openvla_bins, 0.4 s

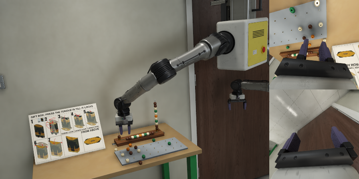R 748 133 1911, 9 97 24, -99 5 16, 94. L -53 242 1502, 8 97 24, -100 7 7, 34. Base. Camera 1503, -9 -97 -24

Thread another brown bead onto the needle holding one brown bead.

128 128 128 128 128 128 255 165 174 88 125 83 115 92 128 128 128
